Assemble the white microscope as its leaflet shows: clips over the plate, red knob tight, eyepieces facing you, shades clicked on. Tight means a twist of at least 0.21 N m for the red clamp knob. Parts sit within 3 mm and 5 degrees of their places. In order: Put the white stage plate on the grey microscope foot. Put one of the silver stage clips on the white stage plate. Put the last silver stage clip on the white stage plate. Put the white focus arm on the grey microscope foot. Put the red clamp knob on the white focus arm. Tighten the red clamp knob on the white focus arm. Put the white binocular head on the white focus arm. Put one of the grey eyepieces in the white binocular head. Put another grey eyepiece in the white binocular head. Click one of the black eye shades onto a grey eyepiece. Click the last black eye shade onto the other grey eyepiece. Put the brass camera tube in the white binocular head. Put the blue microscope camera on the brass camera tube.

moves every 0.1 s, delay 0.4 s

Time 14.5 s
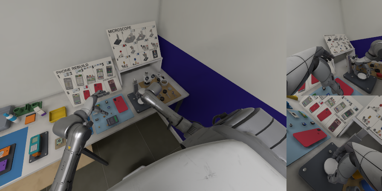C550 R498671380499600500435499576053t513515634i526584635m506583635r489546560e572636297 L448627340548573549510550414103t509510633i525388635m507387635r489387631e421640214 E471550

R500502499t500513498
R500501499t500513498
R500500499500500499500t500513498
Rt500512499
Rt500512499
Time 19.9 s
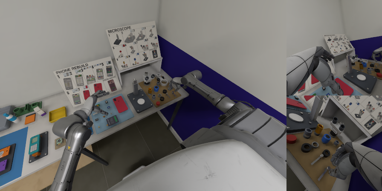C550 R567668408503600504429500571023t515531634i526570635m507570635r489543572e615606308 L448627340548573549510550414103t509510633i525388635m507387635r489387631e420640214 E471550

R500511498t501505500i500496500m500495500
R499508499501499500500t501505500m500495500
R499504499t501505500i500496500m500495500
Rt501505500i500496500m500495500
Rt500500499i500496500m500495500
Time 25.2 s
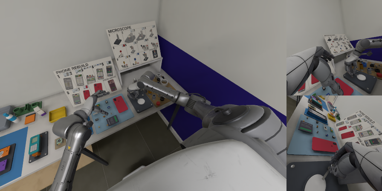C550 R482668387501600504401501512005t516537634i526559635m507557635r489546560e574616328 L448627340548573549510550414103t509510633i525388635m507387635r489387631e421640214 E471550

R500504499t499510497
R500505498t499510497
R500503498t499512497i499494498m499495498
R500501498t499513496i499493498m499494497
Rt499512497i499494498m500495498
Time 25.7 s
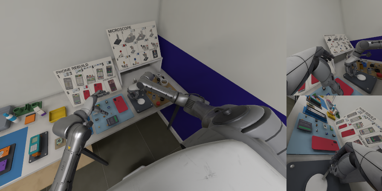C550 R482670387502600503401502514005t516537634i526559635m507558635r489546560e573616328 L448627340548573549510550414103t509510633i525388635m507387635r489387631e421640214 E471550

Rt499509497i498495498m500496498
Rt499509497
Rt499505499i499497499m500498499
Rt500501500i501500500m500499500
R499500498t500499500m500501500
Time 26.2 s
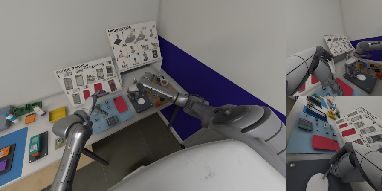C550 R482672387502600503401502514004t516538634i526559635m506557635r489546560e572616328 L448627340548573549510550414103t509510633i525388635m507387635r489387631e421640214 E471550

Ri500501500
Rt500499500i500501500m500501500
Rt500499500i500502500m500502500
Rt499495500i500505500m500506500
Rt499492500i500509500m500512500r500498505
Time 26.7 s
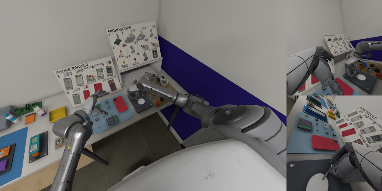C550 R482672387502600503401502514007t516536634i527560635m506558635r489546560e572616328 L448627340548573549510550414103t509510633i525388635m507387635r489387631e421640214 E471550

Rt499492500i499507500m500510500r500499506
Rt499493500m500505500r500499507
Rr500499506
Rt500499500m500499500r500499505
R500498499t500502500r500499503
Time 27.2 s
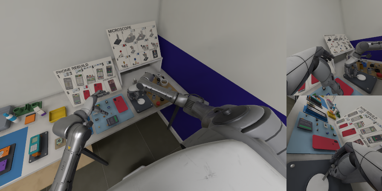C550 R482672387503600502401502514020t515531634i526567635m506567635r489545563e572617328 L448627340548573549510550414103t509510633i525388635m507387635r489387631e421640214 E471550

R500494499t501504500
R501488498t500502500i500501500
R505482496
R511478493t500504499i500499499m500498499
R524479489503498502500t500501500i500501500m500501500
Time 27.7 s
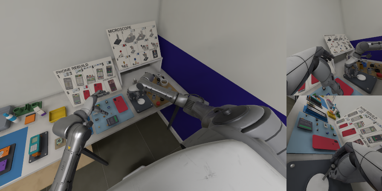C550 R482672387502600503401502514026t515527634i526569635m506570635r489544571e572617328 L448627340548573549510550414103t509510633i525388635m507387635r489387631e421640214 E471550

R537483487507496504500t500501500i500499500m501500500
R546488489512494505500t500504500i500498500m500498500r500500499
R550492493515494506500t501510498i499495499m500495499r500500497
R551496498515494505500t500500501i500501500m500501500r500500501e548491472
R551498502513493504500e543486476
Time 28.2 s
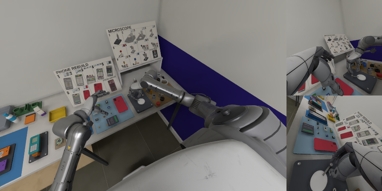C550 R489663384501600506401500512022t515531634i526569635m506569635r489543571e580615327 L448627340548573549510550414103t509510633i525388635m507387635r489387631e421640214 E471550

R549499508508493503500t499495501r500500502
R549501512503493501500
R548502516497493499500
R547503518492493498500
R545502521488493497500
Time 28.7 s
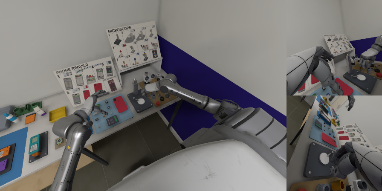C550 R514660384490595529401489500021t516532634i525569635m507569635r489543571e605610314 L448627340548573549510551414103t509510633i525388635m507387635r489387631e420640215 E471550

R543503523486494496500
R541505524487494497500
R537507522489495498500
R529509517493496498500
R520509512
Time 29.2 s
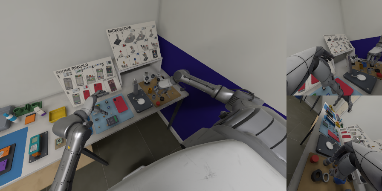C550 R538662394489598517401490488022t515531634i525569635m507570635r489543571e615596318 L448627340547573549510550414103t509510633i525388635m507387635r489387631e420640214 E471550

R511507506499499499500
R505504502
R501502500
hold
hold
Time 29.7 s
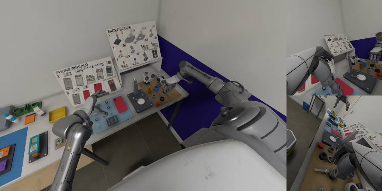C550 R553666403490599504402491483022t515531634i525569635m507570635r489543571e606594328 L448627340547573549510550414103t509510633i525388635m507387635r489387631e420640214 E471550

hold
R500502498
R500507498501499499500
R499511498
R498512498500498500500t500501500i500499500m500499500
R499511497500499500500t501505500i500496500m500495500
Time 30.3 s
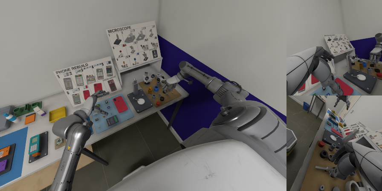C550 R554668403490599504402491483022t515531634i525569635m507570635r489543571e604594329 L448627340548573549510550414103t509510633i525388635m507387635r489387631e420640214 E471550

R500508498
R500504498i500496500m500495500
Rt501504500i500496500m500495500
Ri500496500m500495500
Rt500501500i500495500m500495500
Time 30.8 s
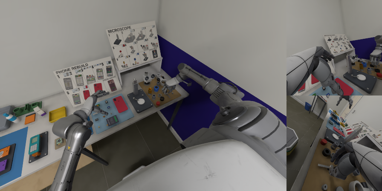C550 R554673403491599504402491481019t516533634i526568635m507568635r489543571e601597330 L448627340547573549510550414103t509510633i525388635m507387635r489387631e420640214 E471550

Rt500499500i500495500m499500500
Rt500499500i500495500m500501500
Ri500495500
Rt501505499i500499499m500497499
Rt501510497i499498498m500494498r500500497
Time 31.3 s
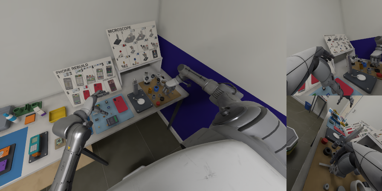C550 R554675403491599504402492481009t516537634i526562635m507562636r489543571e601597330 L448627340548573549510550414103t509510633i525388635m507387635r489387631e420640214 E471550

Rt501509498i499499499
Rt501509497i499497499r500500497
R499495499t501510498i499496499m499495498r500500497
R499490498t501509497r500500497
R498484497t501509497r500500497
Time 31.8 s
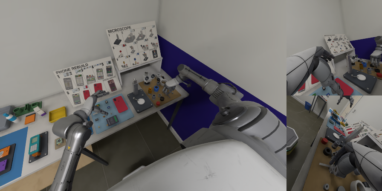C550 R554675403491600504402492481006t516537634i526558635m507561635r489543571e601597329 L448627340548573549510550414103t509510633i525388635m507387635r489387631e420640214 E471550

R495480494501501500500t501509497r500501497
R488477490503505500500t500509497i499496498r500501497
R480475485506509501500t500509497r500501497
R475477482509511503500t500509497m500494497r500501497
R471481482511513504500t500511497i499495498
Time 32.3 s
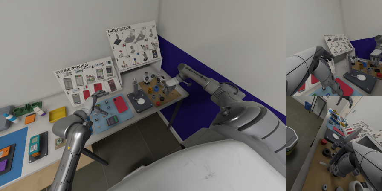C550 R554671403491599504402492481005t517538634i526558635m506561636r489543566e603596329 L448627340548573549510550414103t509510633i525388635m507387635r489387631e420640214 E471550

R466485484511514505500t500512496m500493496r500501499
R462488487510515505500t500513496i498494498r500502499
R458492490507516505500t500513496
R454495493502517505500t500512496m500493497
R455498497497517504500t500512496
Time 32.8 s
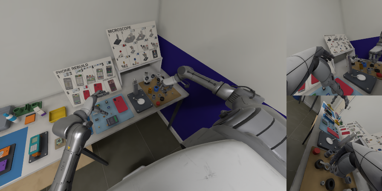C550 R544661397491598517400491495005t517538634i526558635m506561635r489545561e615594319 L448627340548573549510551414103t509510633i525388635m507387635r489387631e420640214 E471550

R457502501493516502500t500512496
R462506504490515501500t500512496
R465509506489514500500t500512496
R467512507490514499500t500512496
R469514507492513499500t500512496
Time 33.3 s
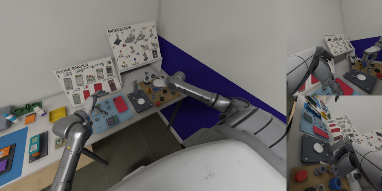C550 R523657393490596526404484523004t517539634i525558635m507561635r489547560e611606313 L448627340547573549510550414103t509510633i525388635m507387635r489387631e420640214 E471550

R475514505495509499500t500512496
R483513504498505499500t499512496
R491510502t499512496
R496505500t499510497i499496498m499494497
R499502499t499509498
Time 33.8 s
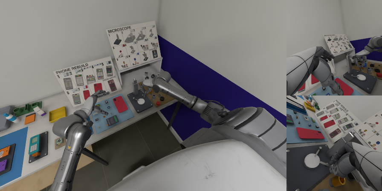C550 R505663396495599510413491548005t517539634i525558635m507561635r489547560e591618317 L448627340547573549510550414103t509510633i525388635m507387635r489387631e421640214 E471550

Rt499508498i499497499m500495498
Rt499508497
Rt498508497
Rt498508498
Rt498508498
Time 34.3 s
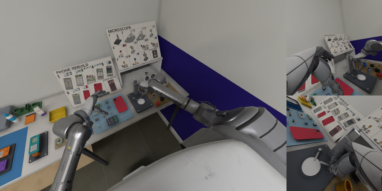C550 R501668397496600508415493552005t517538634i525558635m506560635r489547560e585620318 L448627340547573549510550414103t509510633i525388635m507387635r489387631e421640214 E471550

R500499498500499500500t498508498
R501500498501495501500t498509497
R503501498502490503500t498509497
R503503498501490503500t498509497
R501504498501493502500t498509497m500494497
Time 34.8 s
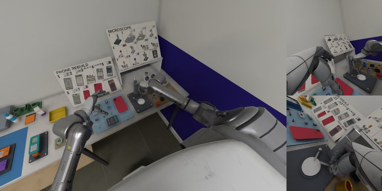C550 R501668397496600508415493552005t516538634i525558635m507561635r489547560e585620318 L448627340548573549510550414103t509510633i525388635m507387635r489387631e421640214 E471550

R500504498t498508498
R500505498t498508498
R500505498t498508498m499495498
R500506498499500500500t498510497i500496499
Rt498512496i499495498m499494497
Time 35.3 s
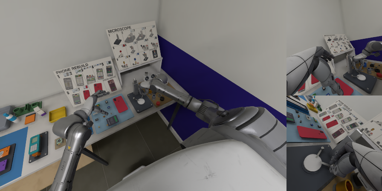C550 R501670397492599509410489541005t517538634i525559635m507561635r489547560e588617319 L448627340547573549510550414103t509510633i525388635m507387635r489387631e420640214 E471550

Rt498512496i499494498m500492497
Rt498512496
Rt498512496i499494498m500491497
Rt498509497i499495498m500493497
R500500498t499503499i499498499m500498499
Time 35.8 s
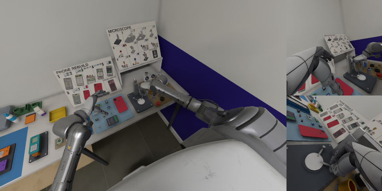C550 R501672397491599509409488541004t517539634i526558635m506561635r489547560e588618319 L448627340548573549510550414103t509510633i525388635m507387635r489387631e421640214 E471550

R500501498t500499500i500501500m500501500
hold
Rt500499500i500501500m500501500
Rt500499500i499501500m500501500
Rt500497500i499503500m500503500
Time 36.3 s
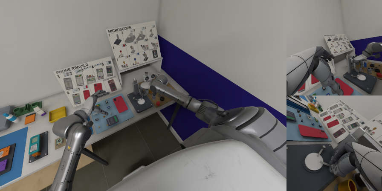C550 R501672397491599509409488541005t517539634i526558635m507561636r489547560e588618319 L448627340548573549510550414103t509510633i525388635m507387635r489387631e421640214 E471550

Rt499496500i500508499m500506499r500498503
Ri500508499m500506499r500497507
Rm500506499r500497507
Ri500501501m500506500r500498507
R497497499
R498492499m501506501r500500503e497500501
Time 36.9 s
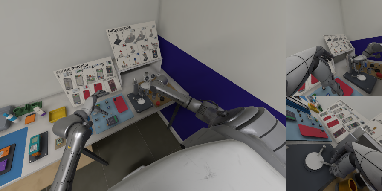C550 R501672397491599509409488541012t516535634i525564635m507564635r489547561e587618319 L448627340547573549510550414103t509510633i525388635m507387635r489387631e420640214 E471550

R499486499t500497500i500501500m501508501
R502475499t499494500i500505500m501512501r500500501
R506466501502500499500t499491500i500509500m501515501r500500501
R513459507504503499500t498490500i500511500m501517500
R521459515507505500500t498489500i500511500m501514500
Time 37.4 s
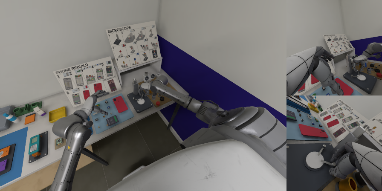C550 R502672397491599508410488541018t516534634i526568636m506568634r489543570e587618318 L448627340547573549510550414103t509510633i525388635m507387635r489387631e420640214 E471550

R525462521510507500500t498489500i500511500m500506500
R527467525512509500500t498489500i500511500m499504501
R528472529512510501500t498489500i500511500m499504500
R528475532512510501500t498489500i500511500m500508500
R528480535510511501500t498489500i500511500m500510500
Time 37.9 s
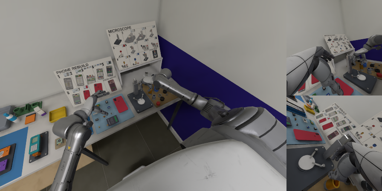C550 R506658399492599512411488543043t514524634i526579636m507586635r489543571e594614320 L448627340548573549510551414103t509510633i525388635m507387635r489387631e421640214 E471550

R528486537507511500500t498489500i500511500m500511500
R527492540504511500500t498489500i500511500m500511500
R525497542502512500500t499491500i500508500m500509500
R523504543499512499500m500505500
R520510543497513498500
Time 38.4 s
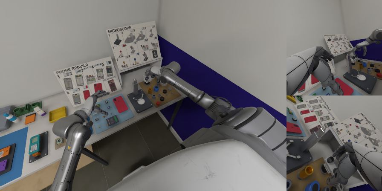C550 R522642418495594534420475555077t511505634i526598636m507598635r489543571e598612319 L448627340548573549510550414103t509510633i525388635m507387635r489387631e420640214 E471550

R517518541496513497500
R514526537495513497500
R510533531496512497500
R507536525498511497500
R503534514499507498500
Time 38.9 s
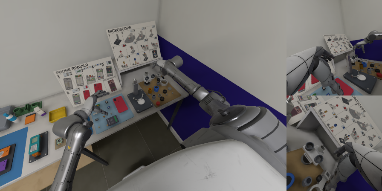C550 R535643440502594534433476570101t509492634i526610636m507610636r489543571e590609328 L448627340547573549510550414103t509510633i525388635m507387635r489387631e420640214 E471550

R501527506501504498500
R500517501
R499509499
R499503498
R499500498500500500500
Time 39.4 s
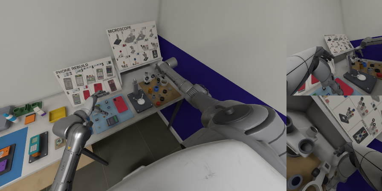C550 R541658455511596526446483583102t509492634i526610636m507610636r489543571e572606337 L448627340547573549510550414103t509510633i525388635m507387635r489387631e421640214 E471550

hold
hold
hold
R500503498
R500507497
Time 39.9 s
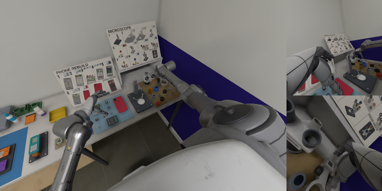C550 R541665456513595527448483584102t509492634i526610636m507610636r489543571e568607338 L448627340548573549510550414103t509510633i525388635m507387635r489387631e421640214 E471550

R500510497
R501511497501499500500t500501500i500501500m500499500
R501512497t501505500i500498500m500496500
R501512498i500498500
R500511498t501504500i500499499m500495500
R499509498t500499500m500495500
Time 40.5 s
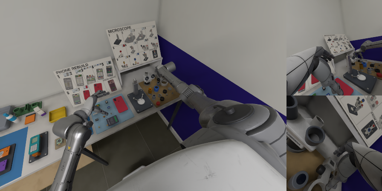C550 R541668456513595527448484584102t509492634i526610636m507610636r489543571e567607338 L448627340547573549510550414103t509510633i525388635m507387635r489387631e421640214 E471550

Ri500508498m500495500
R500502498m500495500
Rm500495500
Rt500507501i501500500m500497500
Rt501521502i500492502m500491499r500500497
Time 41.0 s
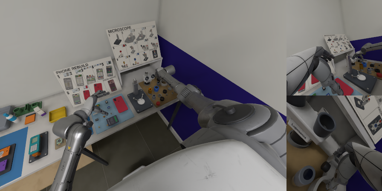C550 R542674456512595528447483583093t510495633i525606637m507604635r489543571e564607338 L448627340547573549510551414103t509510633i525388635m507387635r489387631e421640214 E471550

Rt501536500i499485503m500484498
Rt501539499i499484503m500481498r500500497
Rt502539499i499484503r500500497
R500498497500500500500t501539499r500500497
R500494497t501540499i500486503r500500497
